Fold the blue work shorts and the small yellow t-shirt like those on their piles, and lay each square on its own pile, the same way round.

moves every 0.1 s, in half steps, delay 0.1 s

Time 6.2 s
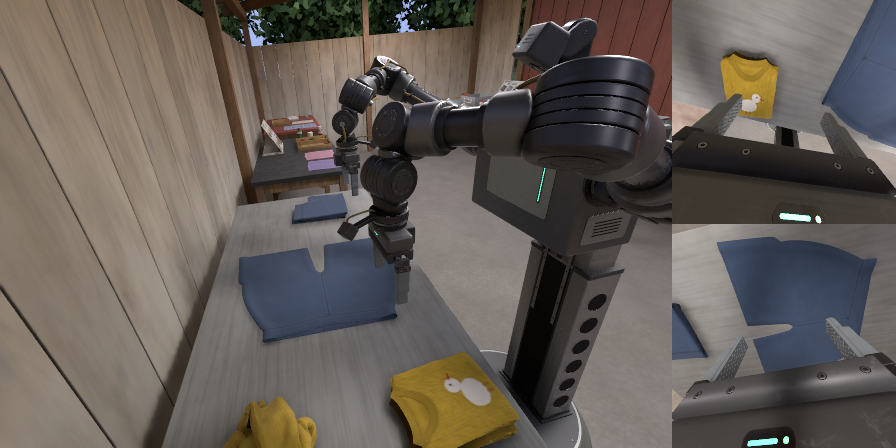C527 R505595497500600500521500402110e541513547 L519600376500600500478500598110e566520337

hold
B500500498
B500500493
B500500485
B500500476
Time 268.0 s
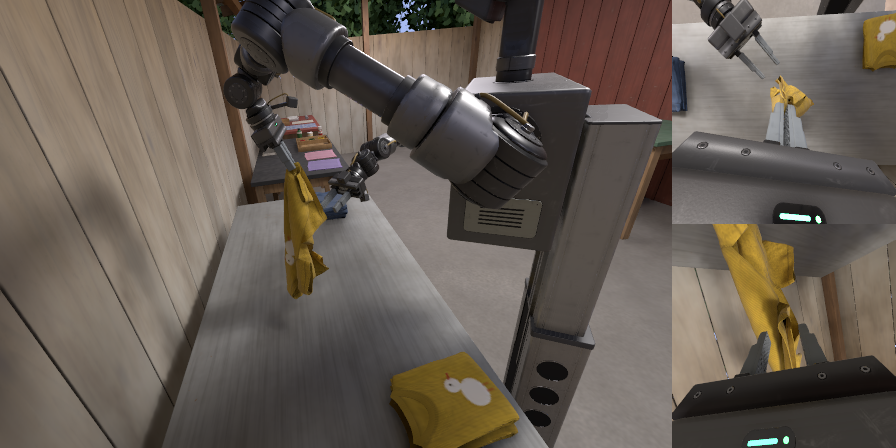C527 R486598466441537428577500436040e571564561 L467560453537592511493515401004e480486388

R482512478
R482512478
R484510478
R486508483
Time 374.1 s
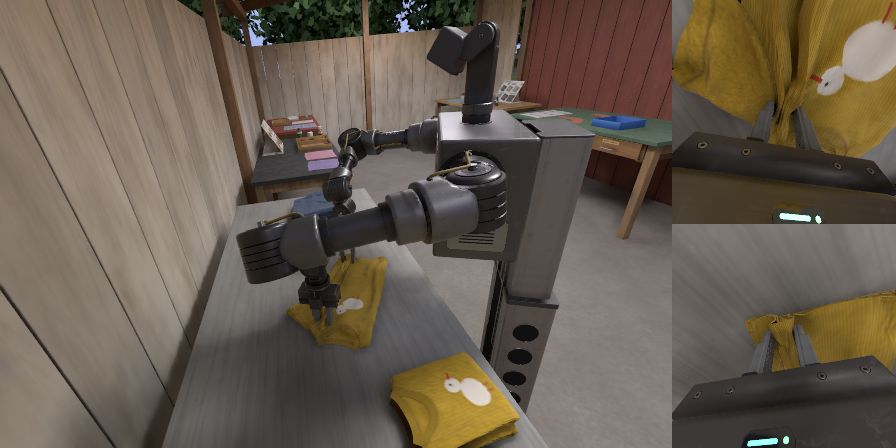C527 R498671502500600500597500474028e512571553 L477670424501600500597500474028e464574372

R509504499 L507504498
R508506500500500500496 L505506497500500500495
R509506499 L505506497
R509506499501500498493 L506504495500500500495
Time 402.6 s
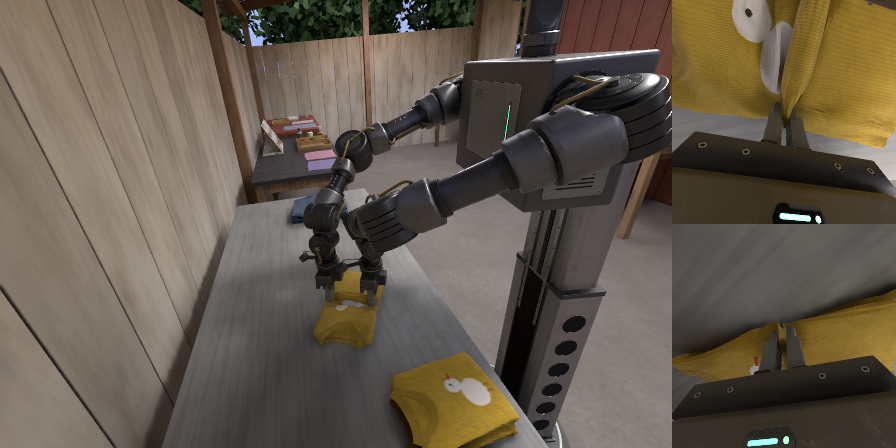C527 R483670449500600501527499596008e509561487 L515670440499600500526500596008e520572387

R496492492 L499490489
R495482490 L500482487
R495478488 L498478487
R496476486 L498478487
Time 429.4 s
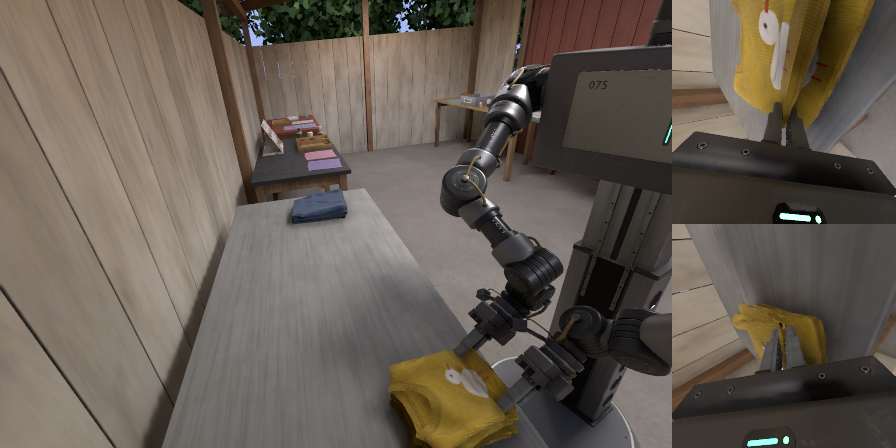C527 R559657378426563477561577518007e572577430 L569657346426564478561577518009e637571307

R501498503500500500510e498510512 L502500501500500500504e514512496
R502496501e499510510 L502498501
Re499510510 L502496501
R500496500
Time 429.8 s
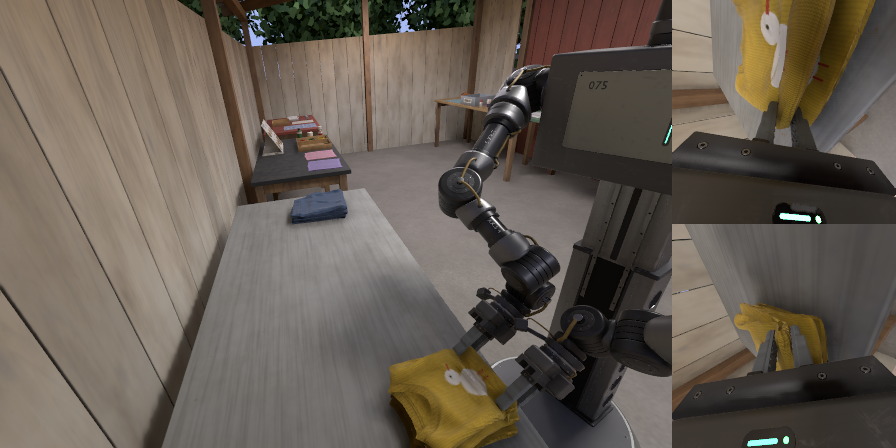C527 R559657378426564477561577518020e571579432 L569657346426564478561577519020e639573306

R500496500500500500503e498508512 L502496501500500500503
R506496502e502514515 L506498502
R511498504e506520514 L510498503e509508497
R515498505e510526516 L515498505e514512496
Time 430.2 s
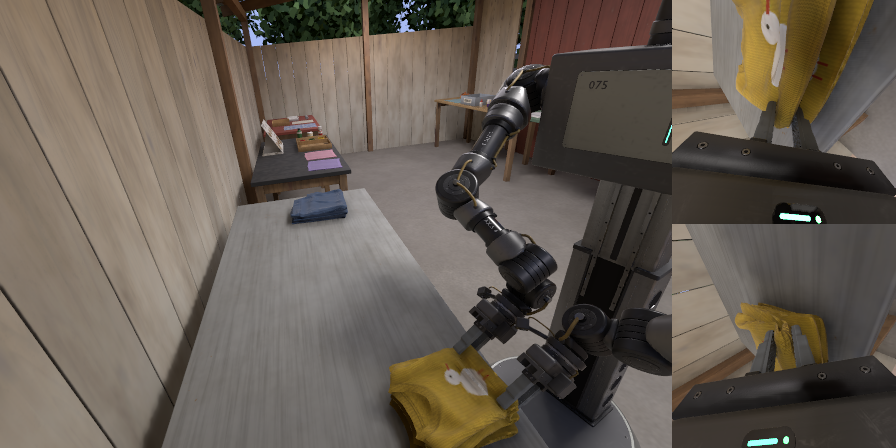C527 R560656378426564477561577518023e571581435 L569656346426564478561577518023e639573306

R519498506e513530519 L521498507e514510496
R523498507e517532520 L521498507e509508499
R523500507500500500503e519534519 L521498507500500500503e509508499
R519500506e517532518 L519498506e509508499
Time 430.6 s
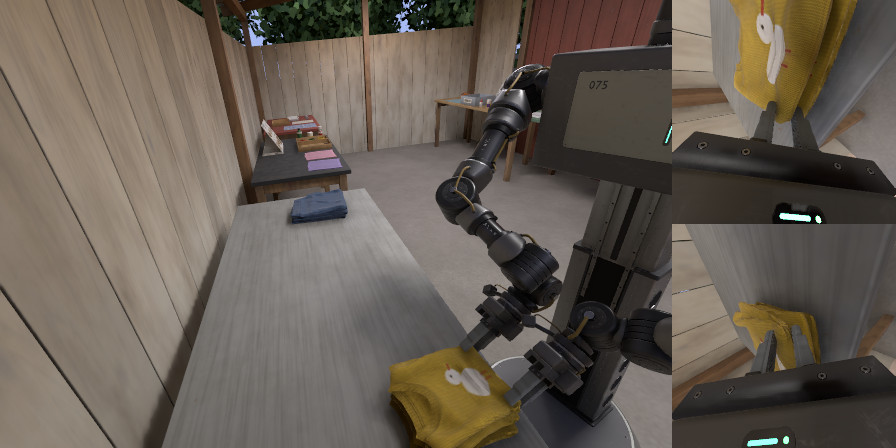C527 R564656379426564477561577518023e574587439 L574656347426564478561577519023e642575305

R517498505e517530520 L519498506e511510497
R517498505500500500500e517528520 L517498505501500498500e513510498
R517498507501500498500e516526522 L517500505e513508498
R517498505e515524519 L515498505501500498500e511508497
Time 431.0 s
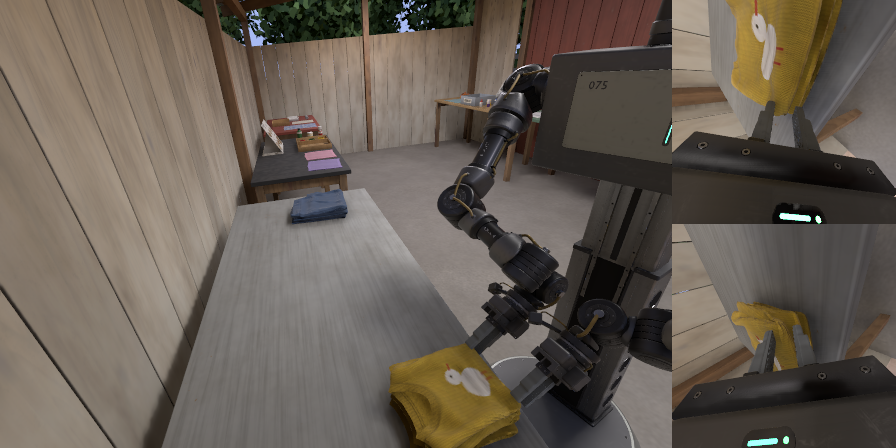C527 R568656381427564478562577519026e578594443 L577656348427564478562577519026e644577304

R515498505501500498500e515522519 L515498505e511508497
R515496505501500498500e515522519 L513496504501500496500
R515494505501500496500e514522521 L513494504501500496500
R515494505502500494500e516522522 L513492504501500496500
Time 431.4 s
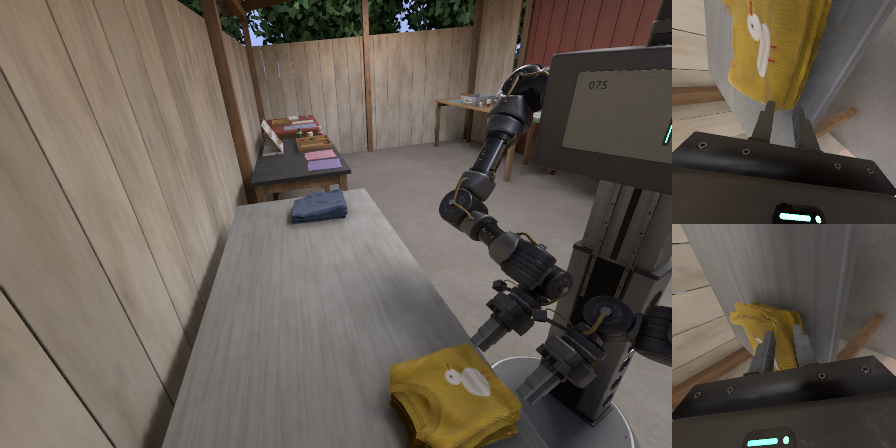C527 R571655382428566478563575519026e581599447 L581655349428566478563575519026e647578304

R511492506501500496503e516522522 L513492504502500494503
R509494505501500496500e513518519 L509492505502500494500
R508494502501500496500 L508496502502500494500
hold
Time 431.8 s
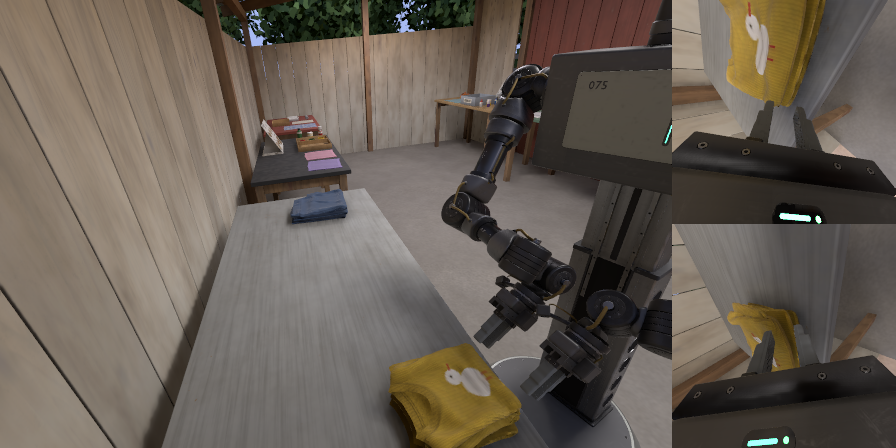C527 R573654383430569479566573520029e584603452 L583653350431569479566572520029e650578302

hold
hold
hold
L500498500
hold
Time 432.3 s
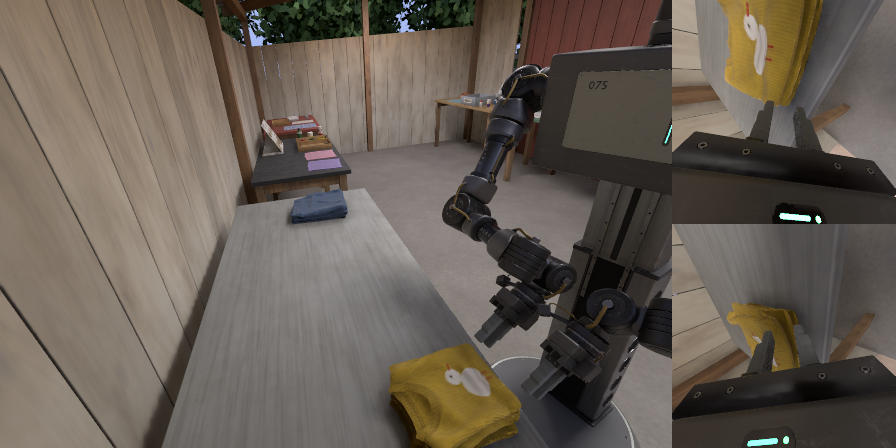C527 R573653383431569479566572520029e585604452 L583654350431570480567572520029e651578301

hold
hold
B496500500
B485500500
B469500500
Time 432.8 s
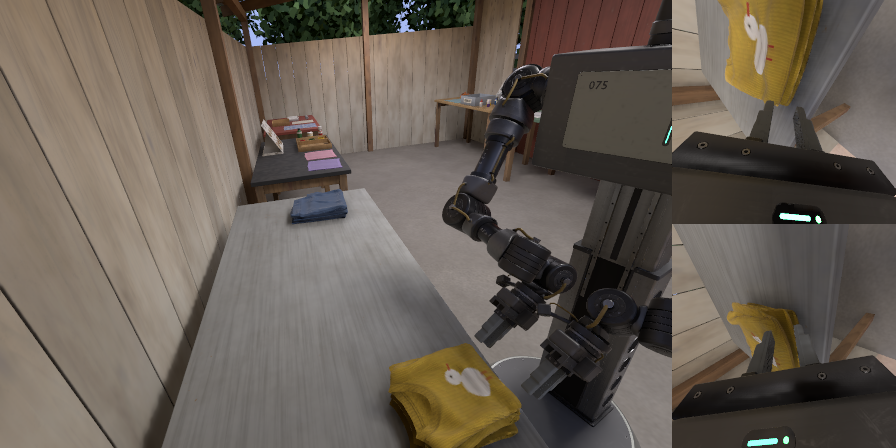C527 R574653383431569479566572520029e585604452 L584653350431570480567572520029e651578301

B455500500
B447500499
B446500499
B450500499
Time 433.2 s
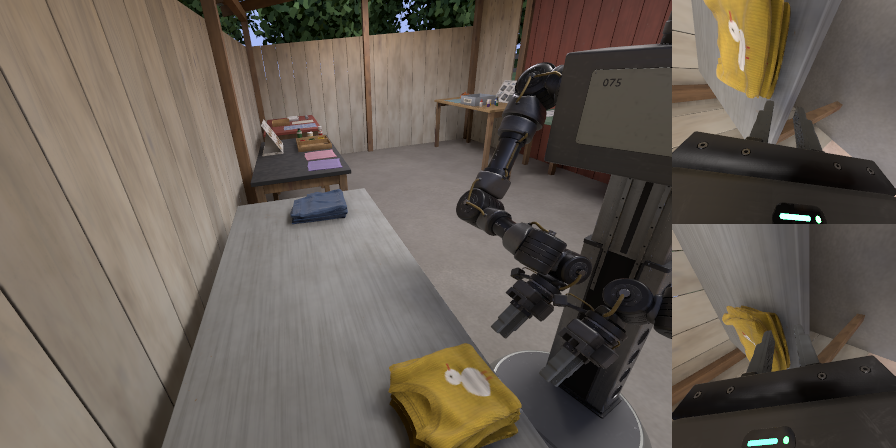C527 R589653391431569479566572520029e600604460 L599653358431570480567572520029e667578309

R494504498501500498500 B460500500
B476500500
B491500500
hold
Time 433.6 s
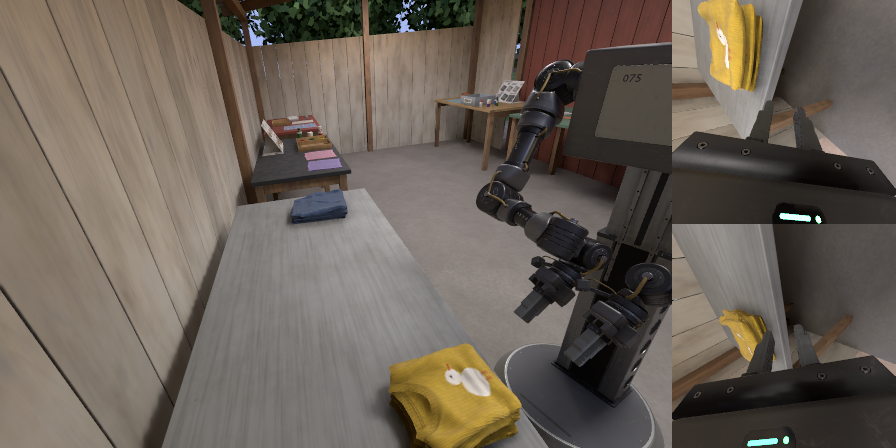C527 R605653399431569479566572520029e616604469 L615653367431569479566572520029e682578317

hold
hold
hold
hold
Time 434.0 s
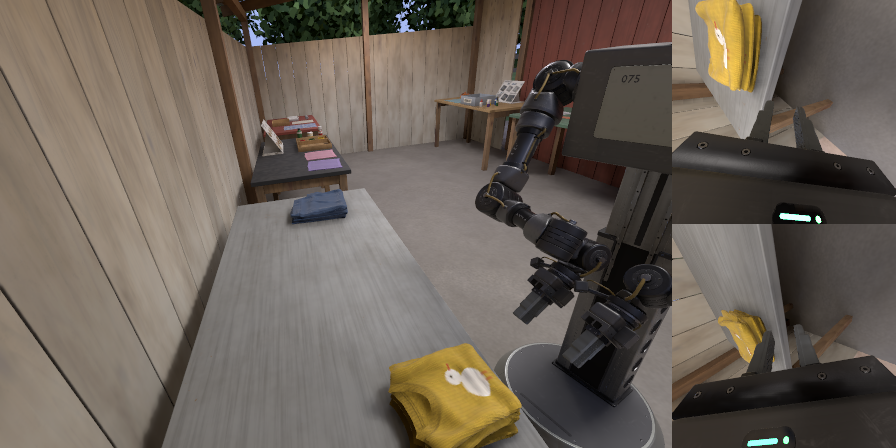C527 R604654399431570479567572520029e616604469 L614654366431570480567572520029e682578317

hold
hold
hold
hold
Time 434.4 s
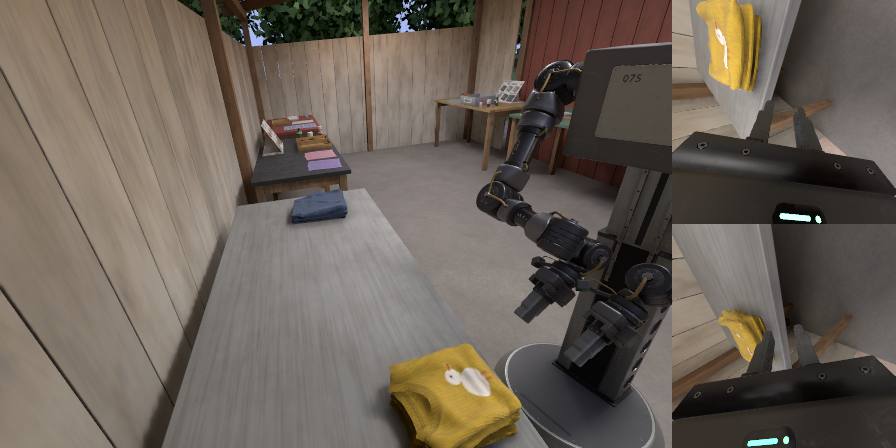C527 R604653399431569479566572520029e616604469 L614653367431570480567572520029e682578317

hold
hold
hold
hold
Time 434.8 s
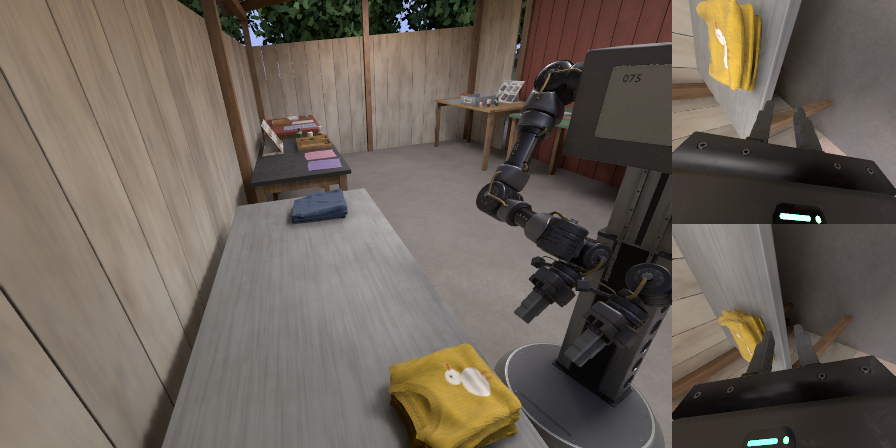C527 R604653399431569479566572520029e616604469 L614653367431570480567572520029e682578317

hold
hold
hold
hold
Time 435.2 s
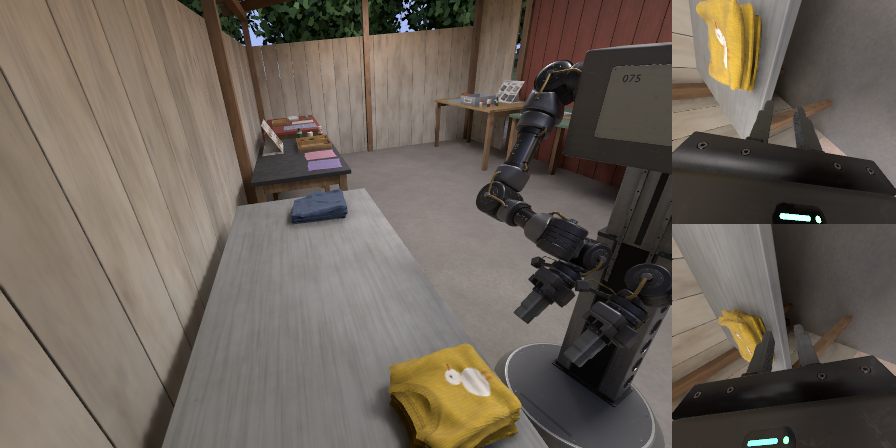C527 R604653399431569479566572520029e616604469 L614653367431570480567572520029e682578317

hold
hold
hold
hold
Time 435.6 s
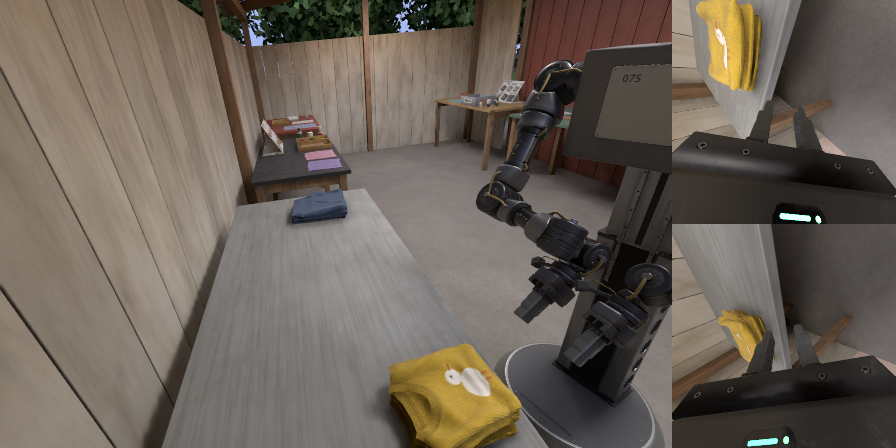C527 R604653399431569479566572520029e616604469 L614653367431570480567572520029e682578317

done
